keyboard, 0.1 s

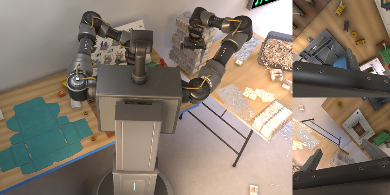R 330 1305 1411, 0 100 0, -100 0 0, 110. L -4 1426 1316, 0 100 0, 37 0 93, 28. Base. Camera 1557, 4 77 64, 100 -5 0

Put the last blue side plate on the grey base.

L> a26 f1 w4 q7
